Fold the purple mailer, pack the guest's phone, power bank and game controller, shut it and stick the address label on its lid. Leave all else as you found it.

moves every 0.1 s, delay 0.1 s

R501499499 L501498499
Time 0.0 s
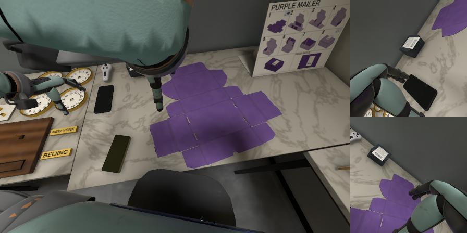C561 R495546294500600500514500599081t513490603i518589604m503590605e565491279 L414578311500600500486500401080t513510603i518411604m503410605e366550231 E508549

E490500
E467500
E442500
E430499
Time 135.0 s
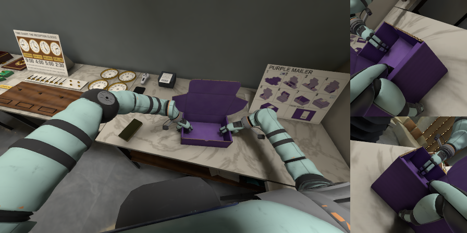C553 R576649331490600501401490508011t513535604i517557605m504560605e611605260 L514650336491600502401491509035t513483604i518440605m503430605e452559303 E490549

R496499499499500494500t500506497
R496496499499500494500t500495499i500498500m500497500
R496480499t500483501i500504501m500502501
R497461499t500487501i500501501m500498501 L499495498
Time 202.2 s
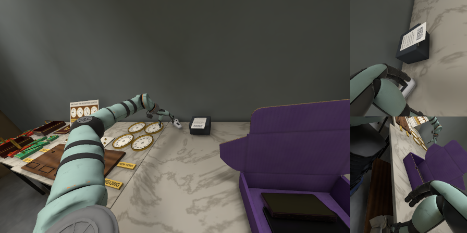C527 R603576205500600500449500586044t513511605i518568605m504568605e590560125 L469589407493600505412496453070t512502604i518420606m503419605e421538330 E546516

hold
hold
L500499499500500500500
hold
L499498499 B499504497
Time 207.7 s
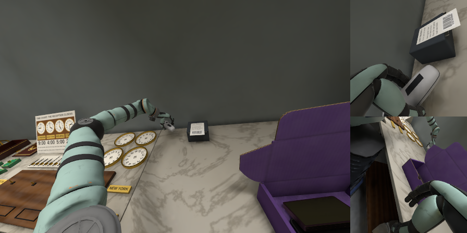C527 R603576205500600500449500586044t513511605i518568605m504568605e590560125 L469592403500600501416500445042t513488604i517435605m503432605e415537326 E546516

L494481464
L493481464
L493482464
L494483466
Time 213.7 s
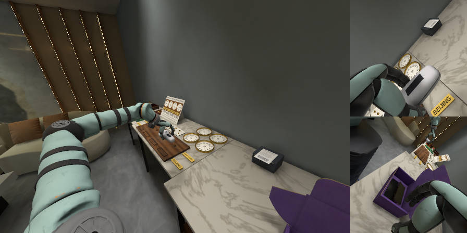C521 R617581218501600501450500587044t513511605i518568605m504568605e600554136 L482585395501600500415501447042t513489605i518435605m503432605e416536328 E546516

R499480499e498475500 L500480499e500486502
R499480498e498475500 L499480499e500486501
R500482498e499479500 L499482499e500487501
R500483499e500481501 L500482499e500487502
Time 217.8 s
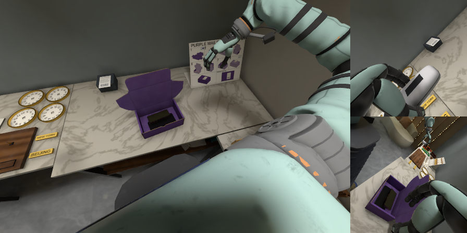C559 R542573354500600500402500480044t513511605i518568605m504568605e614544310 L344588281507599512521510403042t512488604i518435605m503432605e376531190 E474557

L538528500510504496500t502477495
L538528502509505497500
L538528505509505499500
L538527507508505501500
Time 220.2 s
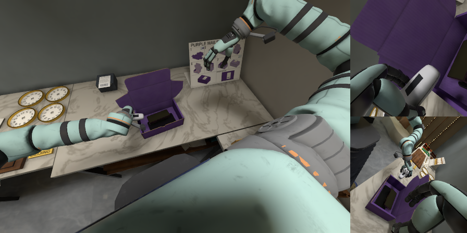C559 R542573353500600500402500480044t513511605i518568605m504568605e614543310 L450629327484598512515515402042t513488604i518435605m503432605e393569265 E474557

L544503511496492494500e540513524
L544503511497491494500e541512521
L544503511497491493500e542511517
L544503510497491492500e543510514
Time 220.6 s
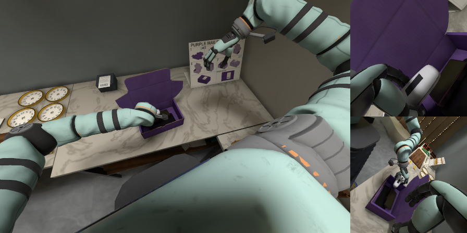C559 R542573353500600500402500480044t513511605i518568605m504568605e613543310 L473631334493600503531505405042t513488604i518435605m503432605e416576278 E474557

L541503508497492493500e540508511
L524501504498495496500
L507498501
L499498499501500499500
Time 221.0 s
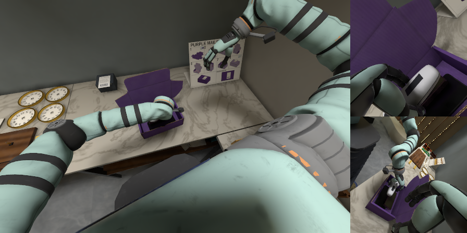C559 R542573353499600500402500480044t513511605i518568605m504568605e613543309 L485632336499600499539499408042t513488604i518435605m503432605e427578281 E474557

hold
L498500500
L494506512
L490513522
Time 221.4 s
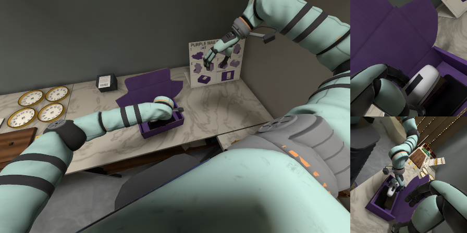C559 R542573353500600500402500480044t513511605i518568605m504568605e613543310 L484634339500600500539500408042t513488604i518435605m503432605e428578281 E474557

L491520521
L492527515
L494531509
L497530503e512510497
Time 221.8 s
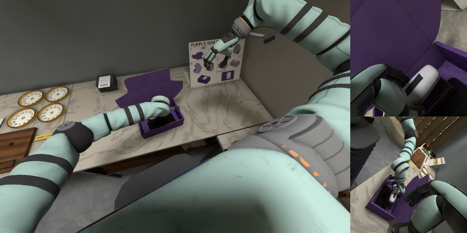C559 R542573353500600500402500480044t513511605i518568605m504568605e613543309 L480646346500600499539499408042t513488604i518435605m503432605e432582280 E474557

L499518500e508505498
hold
hold
hold
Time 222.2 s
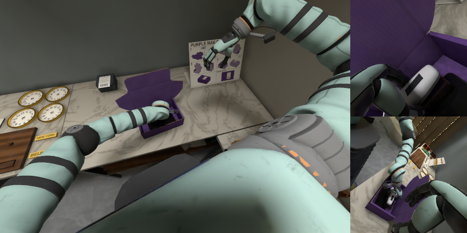C559 R542573353500600500402500480044t513511605i518568605m504568605e613543310 L480652347500600500539500408042t513488604i518435605m503432605e434584280 E474557

hold
hold
L499498499
hold
L499498498
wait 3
L499500499
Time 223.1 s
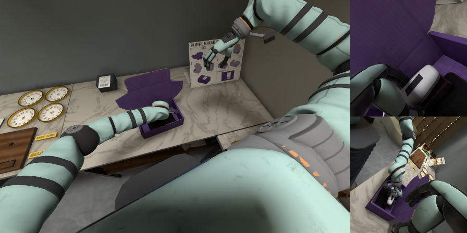C559 R542573353500600500402500480044t513511605i518568605m504568605e613543310 L480652347500600500539500408042t513488604i518435605m503432605e434584280 E474557

L499502499
L500503499
L500503498
L500502498
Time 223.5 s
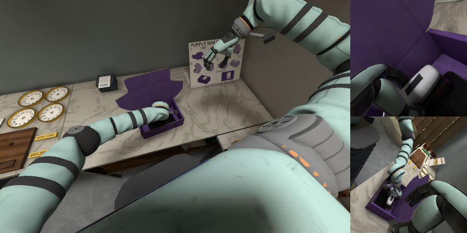C559 R542573353500600500402500480044t513511605i518568605m504568605e613543310 L480654347500600500539500408042t513488604i518435605m503432605e435585279 E474557

L499502499
L499502499
L500502499
hold
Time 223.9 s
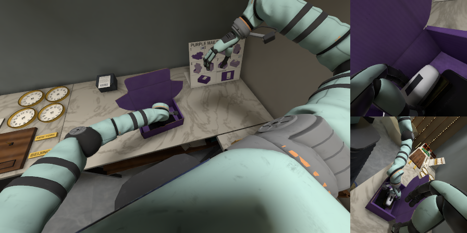C559 R542573353500600500402500480044t513511605i518568605m504568605e613543310 L480656347500600500539500408042t513488604i518435605m503432605e436585279 E474557

hold
L499498498
hold
hold
L500500499
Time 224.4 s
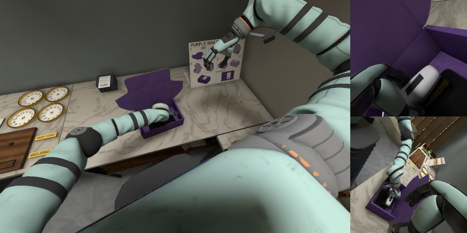C559 R542573353500600500402500480044t513511605i518568605m504568605e613543310 L480656347500600500539500408042t513488604i518435605m503432605e435585279 E474557

L500502499
L499503499
L499503498
L500501498t500477495i499514498m501512498
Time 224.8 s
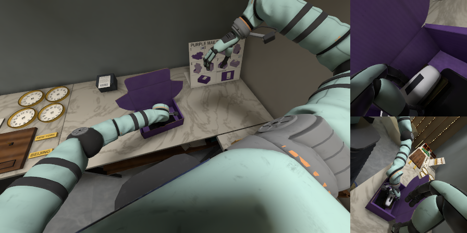C559 R542573353500600500402500480044t513511605i518568605m504568605e613543310 L480657347500600500539500408039t513486604i518436605m503433605e436586279 E474557

L499498499
L500498499
hold
hold
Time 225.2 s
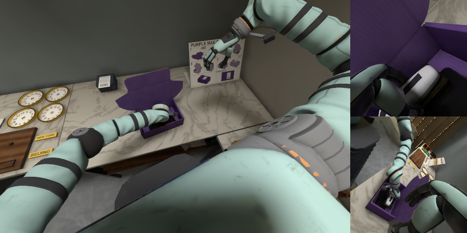C559 R542573353500600500402500480044t513511605i518568605m504568605e613543310 L480657347500600500539500408038t512486604i517437606m504434606e436586279 E474557

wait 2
Lt501480496i500511498m500510498
Lt500491499i500505499m500505499
Lt500501500i500499500m500499500
hold
Lt500501500i500498500m500498500
Lt500501500i500498500m500498500
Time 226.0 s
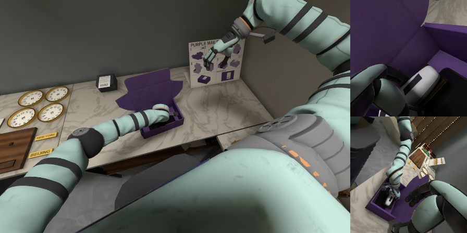C559 R542573353500600500402500480044t513511605i518568605m504568605e613543310 L480657347500600500539500408043t512489604i518434606m503432606e436586279 E474557

Lt500503500i500496500m500496500
Lt501508500i500491500m500491500
Lt501507500m500491499
Lm500493499
Lt500501500i500499499m500496499
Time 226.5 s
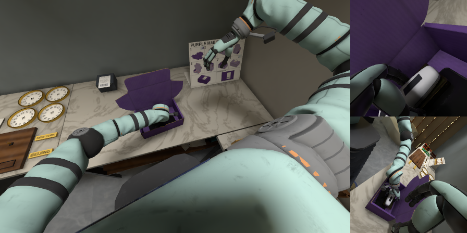C559 R542573353500600500402500480044t513511605i518568605m504568605e613543310 L480657347500600500539500408056t512494604i518427606m503425606e436586279 E474557

hold
Lm500503500
Lm500504500
hold
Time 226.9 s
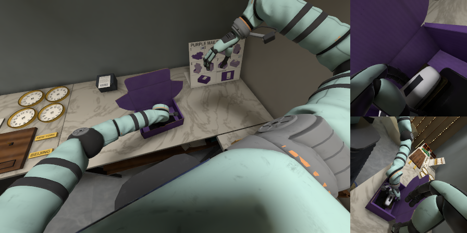C559 R542573353500600500402500480044t513511605i518568605m504568605e613543310 L480657347500600500539500408059t512495604i518426605m503421605e436586279 E474557

Lm500503500
L499492498
L499482497
L500472497
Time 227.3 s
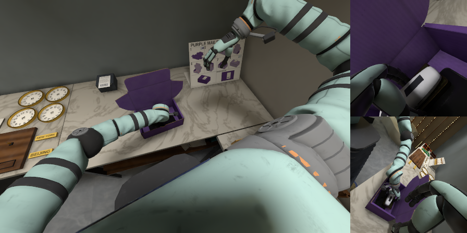C559 R542573353500600500402500480044t513511605i518568605m504568605e613543310 L480656347500600500539500408057t512495604i518426605m503426605e436586279 E474557

L500466496
L502464492e488486505
L505465487
L507470480
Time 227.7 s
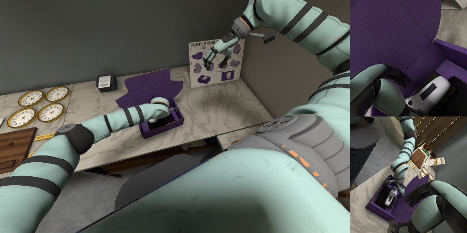C559 R542573353500600500402500480044t513511605i518568605m504568605e613543310 L481641344500600500539500408057t512495604i518426605m503426605e429580281 E474557

L510477474
L508487479
L503495490
hold
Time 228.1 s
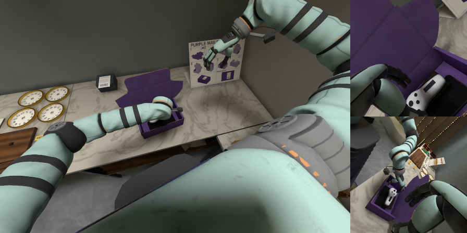C559 R542573353499600500402500480044t513511605i518568605m504568605e613543310 L484633337500600500539500408057t512495604i518426605m503426605e427580280 E474557

L500499499
L500498499500501500500
R492502504496507504500 L497493499503509502500
R482506511490516508500i500499500 L493486500507519505500t500499500i500501500
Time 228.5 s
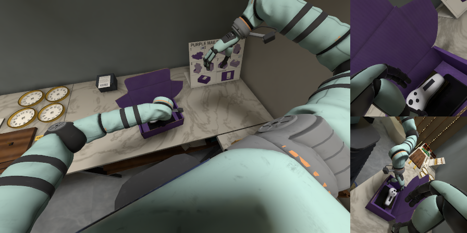C559 R542573353500600500402500480044t513511605i518568605m504568605e613543310 L484633336500600500538500408057t512495604i518426605m503426605e427580280 E474557

R477508514488521511500 L490483500509525506500e474481499
R476509515487523512500t500501500m500499500 L489482499510527507500m500501500e471478498
R477509515487523511500 L489482498510527506500e470479495
R479509514488524511500i500499500 L488483496509527506500t500499500i500501500e469479492
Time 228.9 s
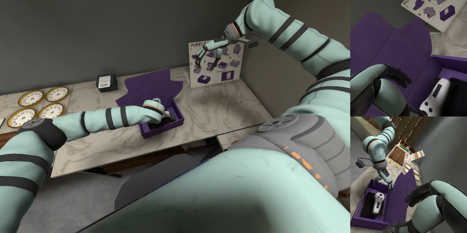C559 R532577359483597484402484510043t513511605i517567605m504567605e611551313 L480626337493599514504515401056t512495604i518427605m503426605e416573279 E474557

R480507511489524511500t500504500i500498500m500499500 L487483495509528505500m500501500e468477489
R482506509490525511500t500501500i500499500 L486483493509528504500t500498500i500502500e468477486
R483506507492524513500t500502500i500499500m500499500 L484484491509528504500t500496500i500503500e469477483
R482505505493523515500t500508498i500494499m500496499 L483485490509528503500t500499500i500502500e469477480
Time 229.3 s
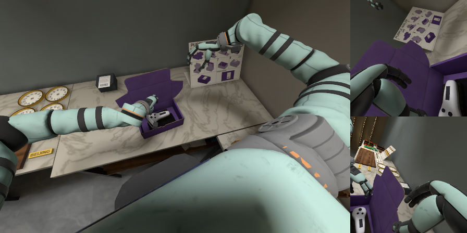C559 R522581366457588478419474552039t513514605i517565605m504566605e611557312 L474618336496594533456528415053t512494604i518428605m503427605e398560272 E474557

R480506506491520518500t500501500i500499500m500499500 L481486487509528502500t500496500i500503500m500501500e469479476
R477509509489517520500t500507499i500496499m500497499 L478488484510528501500t500499500i500501500e470482472
R474512512487517520500t500498501i500501501m500499501 L475490481510527499500t500498500i500502500
R472512513487516520500m500499500 L471493478510527498500t500493500i500505500m500503500
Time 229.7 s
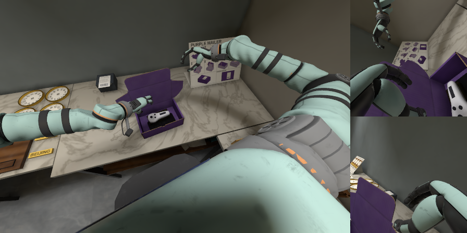C559 R512585370430569482446466577032t513518604i517562605m504564605e609566313 L466612330510588547425537446049t513491604i518431605m503428605e385553260 E474557

R479508508491511515500 L466497476512527497500t500498500i500502500
Rt500498500 L462500475514526497500t500496500i500503500m500502500
L460504481516525499500t500501500i500500501
L460506490518523502500t501500500
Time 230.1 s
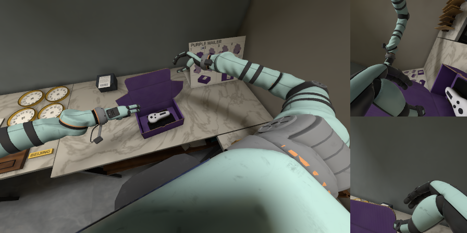C559 R505588373418554485463468587034t513516605i517563606m504563605e607571314 L452611320533577555412546488042t513487604i518434605m503431605e376559241 E474557

L463506502519521506500t500494499i500504500m500502500
R500499500 L466505513519519509500t500498500i500503500m500503500
L471503521518519511500m500505500
L474501525518519513500t500498500i500502500m500501500
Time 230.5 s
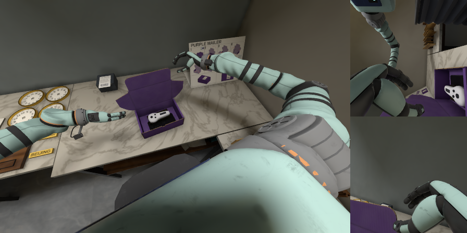C559 R505588374417554485463467587035t513515604i517563606m504563605e607571314 L437614323545564563411534530037t513484604i518437605m503433605e377563243 E474557

L476499528517518515500t500491499i500506499m500502500
L479498530516518516500t500500501i500500499m500502500
L486497521511512512500t500502500i500498500
L495498509505504505500
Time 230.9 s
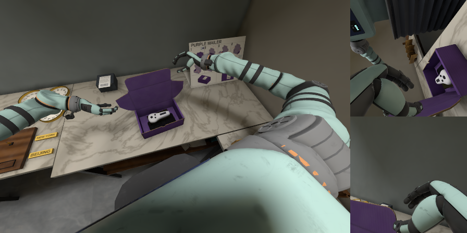C559 R505588373417554485463467587035t513515604i517563606m504563605e607570314 L428614334550558564418507557030t513480604i518440605m503435605e382561253 E474557

hold
Lt500501500
L499498498
R492503498
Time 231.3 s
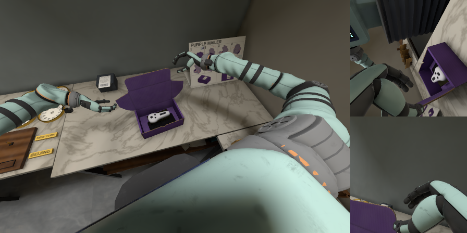C559 R505588373417554485463467587035t513515604i517563606m504563605e607570314 L427613336550557565420501560035t513484604i518437605m503436605e383560256 E474557

R483510496
R478513495
R477513495t500501500i500498500m500499500
R484508495t500503500i500497499
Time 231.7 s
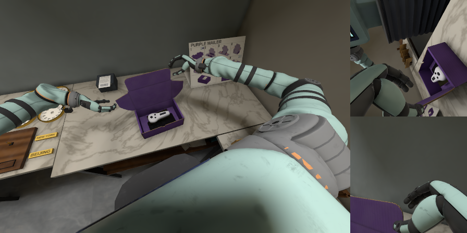C559 R499592372417554485463467587035t513515604i517563606m504563605e604570317 L426613336550557565420501560035t513484604i518437605m503436605e383560256 E474557

R494502496501501500500t500501500i500498500m499500500e496501503
R500499497502501501500t500502500i500499500m500498500e499508498
Rt500507499i500495500e499509498
Rt500503500i500496500m500497500
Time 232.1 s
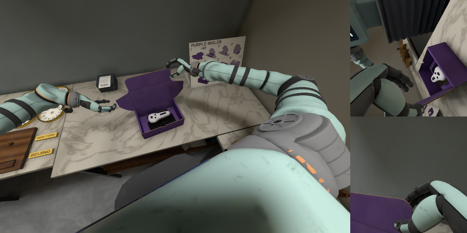C559 R495595371417554486464466587032t513517604i517561605m503562605e602570319 L427613336550557565420501560035t513484604i518437605m503436605e383560255 E474557

R500498498501500500500t500504500i500495500m500495500e498508498
R500498498502500500500t500503500i500496500e498511496
R500499498502500501500t500504500i500495500m500495500e498510497
R500499497t500504500i500495500m500495500e499507498
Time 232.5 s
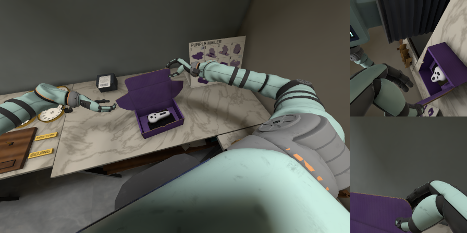C559 R495595371417554487464464586021t513522604i517555605m503557605e602575317 L427613336550557565420501560035t513484604i518437605m503436605e383560255 E474557

R500498497501500501500t500503500i500495500m500495500
Rt500503500i500495500m500495500
R500499498501500500500t500504500i500496500m500495500e498507498
R500499498502500500500i500494500m500495500
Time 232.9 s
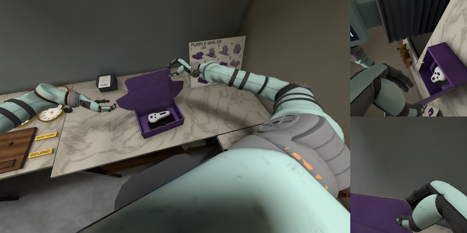C559 R495594371416553488464462585011t513526604i517549606m503551605e602576316 L427613336550557565420501560035t513484604i518437605m503436605e383560255 E474557

R500498497502500501500t500504500i500493500m500495500
R501499493509499504500t500504500m500495500
R502501488519499508500t500504500m500495500
R504504485524500511500t500504499i500494498m500499499
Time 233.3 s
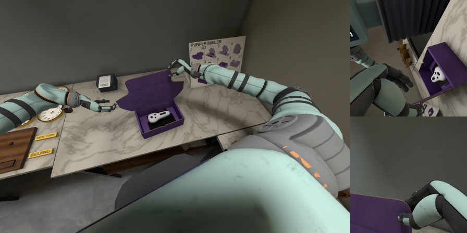C559 R495595369414551493465452580003t513529605i518545606m503545605e600588309 L427613336550557565420501560035t513484604i518437605m503436605e383560255 E474557

R506506485526501511500t500512496i499489496m500498498
R506510486526501511500t500519492i499484493m500497497
R506514486526501512500t499519492i498483493m500496498
R505518487527501512500t497516493i500483493
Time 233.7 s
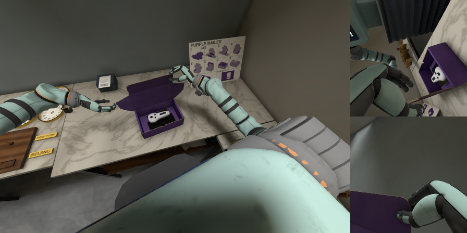C559 R498597364407535509476420556000t517533604i515544606m503542603e578618286 L426613336550557565420501560035t513484604i518437605m503436605e383560256 E474557

R504522490526500511500t495514494i502484493
R502526493526500511500t493512495
R501530496526500512500t493511495i499481491m501495497
R500531501524500511500
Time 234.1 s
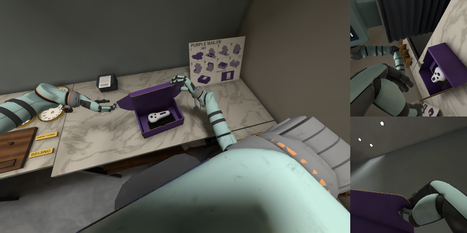C559 R500604360403515519489403524000t517536603i516546606m503545605e563624280 L426613337550557565420501560035t513484604i518437605m503436605e383560257 E474557

R499529507522500509500t496511495i500483492m501491495e473493530
R498520506515500505500t500506498i500494498m500495498e476493525
R499508501t504502500i499503501m500498499e488496510
Rt506501500i499505501m500498499e497499502
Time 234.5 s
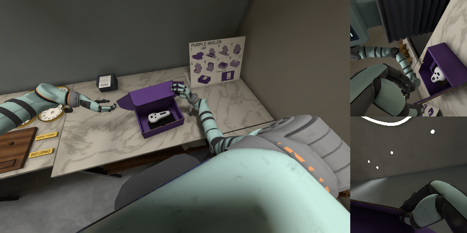C559 R499615361403494521504400491002t510532603i517543605m503551606e551622288 L427613336550557565420501560035t513484604i518437605m503436605e384560256 E474557

R501500498500499499500t505502499i499502500m500496498
R500499498t503501499i499501499m500496498
R500498498t501500499
R509495496495500498500t500492500i499508499m500501498
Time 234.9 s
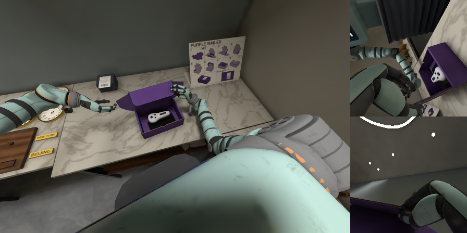C559 R499615361402494521504400491005t515533603i516548606m503552607e550622288 L427613336550557565420501560035t513484604i518437605m503436605e383560256 E474557

R521490492490500496500t499491501i500508499m500500498
R528487490488499495500t499490502i501510499m500503498
R530487490488499495500t499491501i502508499m500505498
R521490492491500497500t499495501m500506500
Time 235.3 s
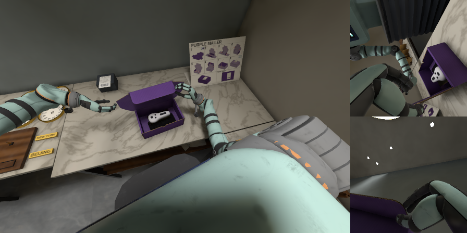C559 R509611358402504521497400505019t514524604i516557605m503554605e560624278 L427614336550557565420501560035t513484604i518437605m503436605e383560256 E474557

R508495496i501501500m500504501
Rt499499500
Ri500498501
hold
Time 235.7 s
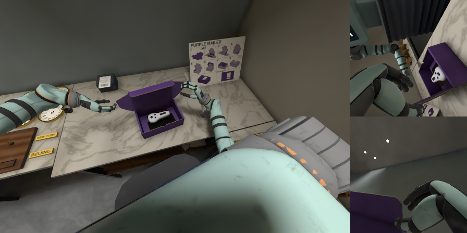C559 R512610357402507521495401511027t513520605i517560605m503559605e561624276 L426613336550557565420501560035t513484604i518437605m503436605e383560256 E474557

hold
hold
R502499499
hold
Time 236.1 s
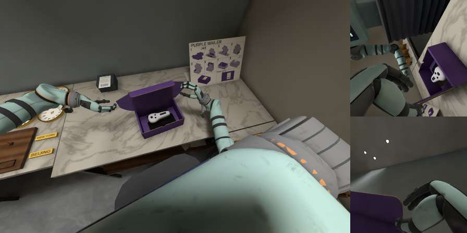C559 R512610357402507521496401511027t513520605i517559605m503559605e561624276 L427613336550557565420501560035t513484604i518437605m503436605e383560256 E474557

hold
R504499505512495495500i500501500
R507499511524490489500t500499500m500501500
R508500514527489487500e513483550
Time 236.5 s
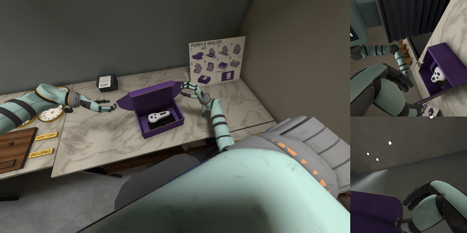C559 R513610358402510516490401498027t513520605i517559605m503559605e565622286 L427613336550557565420501560035t513484604i518437605m503436605e383560256 E474557

R508500514527488487500t500498500i500501500e502482547
R507499512527488488500e486482544
R504500509521491490500t500499500e473486534
R500500503510496494500e480492517
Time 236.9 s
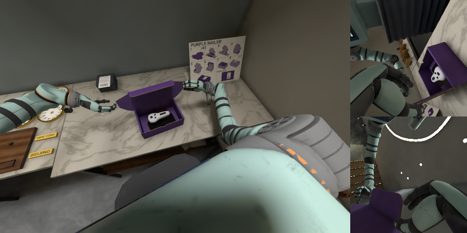C559 R517611364403522506477413456030t513518605i517560605m503560605e559614303 L427613336549558565420501560035t513484604i518437605m503436605e383560255 E474557

R499499499
hold
hold
R511496510502508490500t500499500i500501500m500501500
